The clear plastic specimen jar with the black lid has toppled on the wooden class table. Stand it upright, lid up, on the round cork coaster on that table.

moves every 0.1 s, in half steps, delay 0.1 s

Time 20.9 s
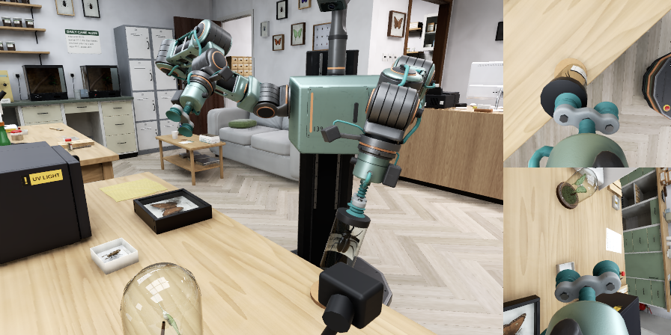C516 R464521425473563427464423448040e441483523 L548557390475597494532513594000e600499466

L498506501497506492500
L502502503504502495500
L503498505508500495500
L503498505508498495500
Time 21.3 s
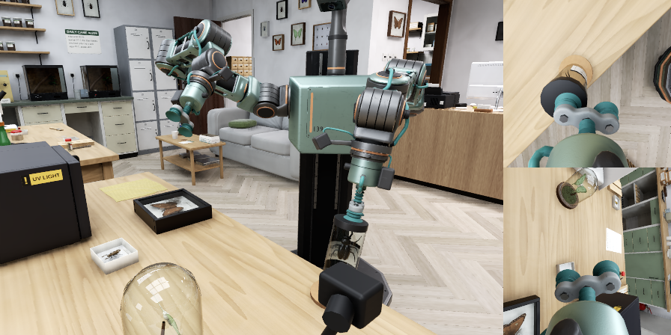C516 R464521426473563427464423448040e441483523 L548558389481598490536517592000e597502467

hold
L504500507505500497500
L504500507
hold
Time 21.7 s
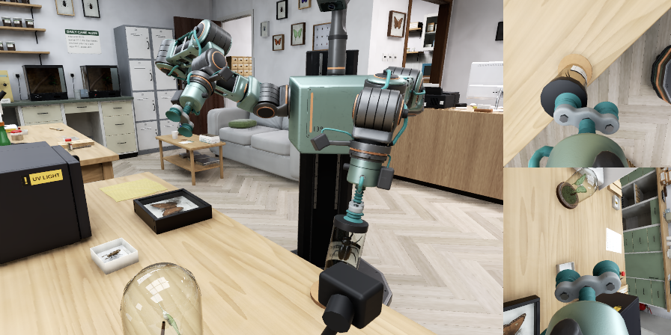C516 R464521425473563427464423448040e441483523 L548558389483598491536515592000e596505467

hold
L504498507505500497500
hold
L502504506
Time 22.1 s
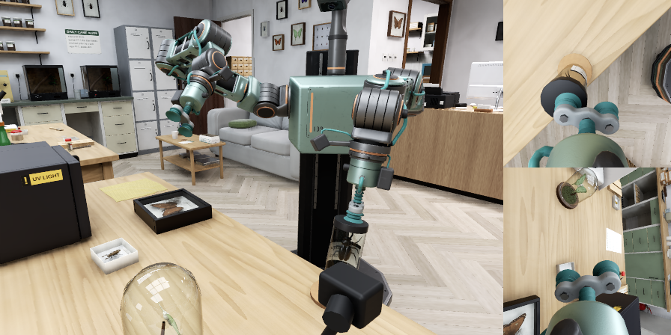C516 R464521425473563427464423448040e441483523 L548558389484598491536514592000e595506467

L500514504507500496500
L499520506508500495500
Re501502502 L500520507e498506504
L502514506e499488503
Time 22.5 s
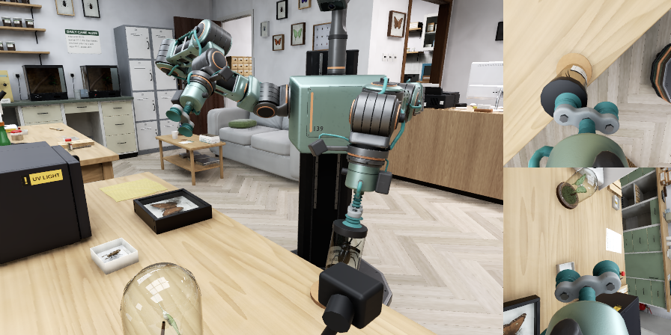C516 R464521425473563427464423448040e441482523 L547561389485599492535513593000e594515467

Re503508501 L503512508e499506503
L503508505502500499530e496504500
Le497502499
hold
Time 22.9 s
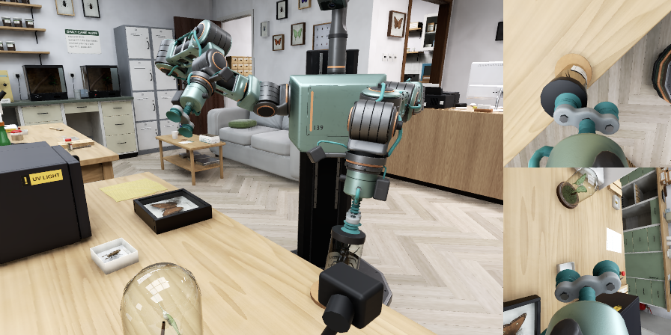C516 R464521426473563427464423448040e441483523 L547564389485598490535515593000e594514467

hold
hold
hold
hold
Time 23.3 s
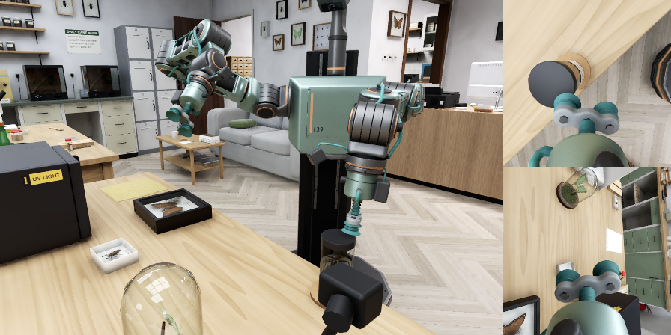C516 R464521425473563427464423448040e441483523 L547564389486599492535513593040e594514467

hold
hold
L500490500e503494498
L501480502e505482497
L506476501503500508500e519452497
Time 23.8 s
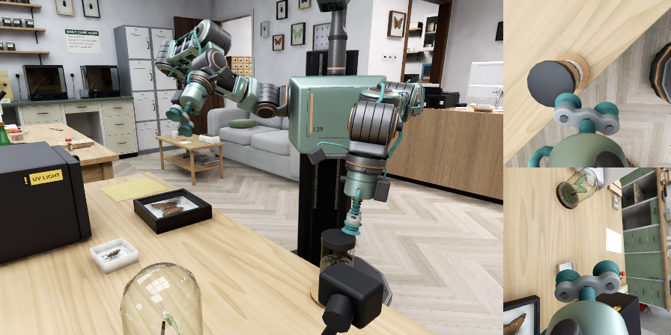C516 R464521425473563427464423448040e441483523 L547564389486599492535512593040e594514467

L511474502505500518500
L519468504507500526500
L526464507509502532500
L531462508508502535500
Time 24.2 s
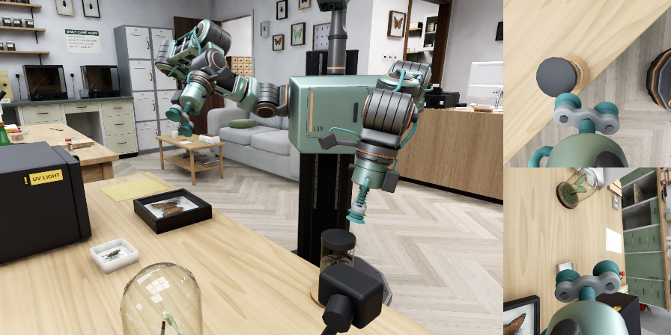C516 R464521426473563427463423448040e441483523 L549558390475597495534513593040e601500465

L538462511508500535500
L545466511510500534500
L552468514511500536500
L559474514511500536500
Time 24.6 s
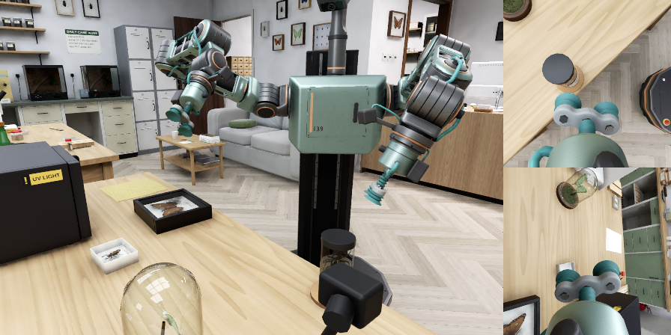C516 R464521426473563427464423448040e441483523 L557550392451587501530516594040e621488462

L567476516508500535500
L574482519508502535500
L577484520510502534500
L570490517509500530500
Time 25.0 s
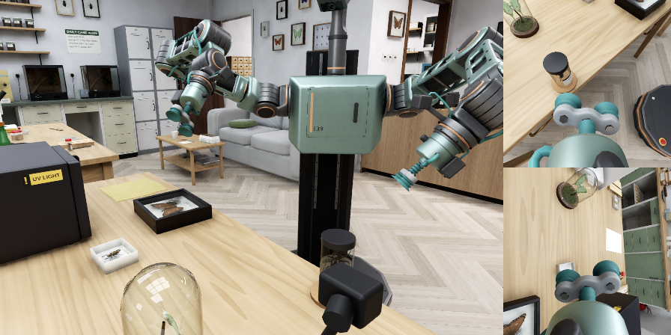C516 R464521426473563427464423448040e441483523 L571545396430571506526517595040e645486462

L558496513507500522500
L531500508505502511500
L509500503
L500500500500500500500
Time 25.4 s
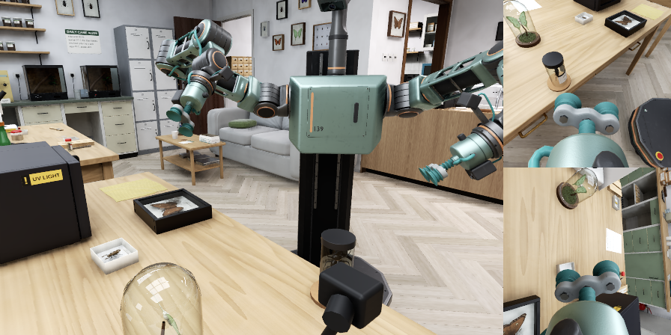C516 R464521426473563427464423448040e441483523 L584543399419558510523517596040e661490463

hold
hold
hold
hold
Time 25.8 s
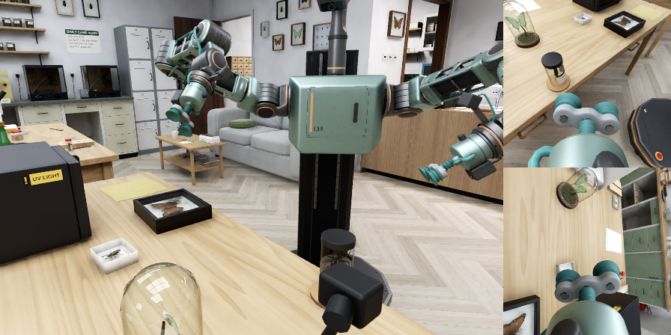C516 R464521426473563427464423448040e441483523 L584543399419558510523517596040e661490463

hold
hold
hold
hold
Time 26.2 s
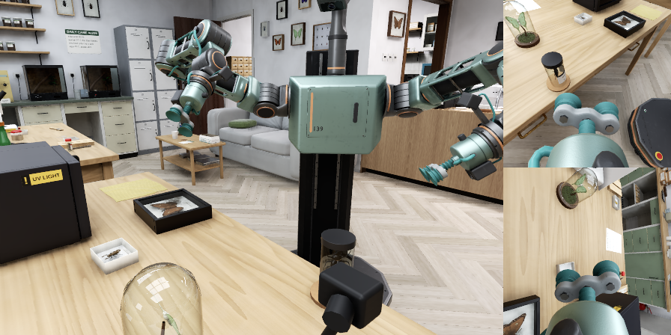C516 R464521426473563427464423448040e441483523 L584543399419558510523517596040e661490463

hold
hold
hold
hold
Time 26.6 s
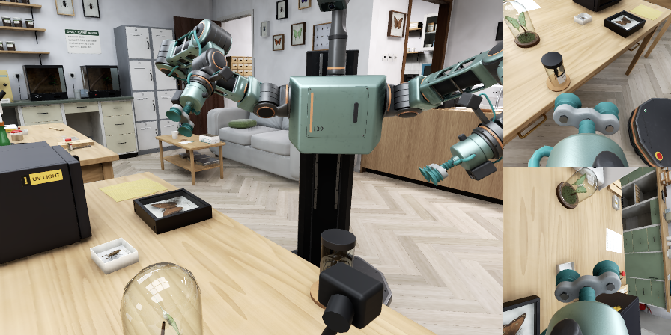C516 R464521426473563427464423448040e441483523 L584543399419558510523517596040e661490463

done
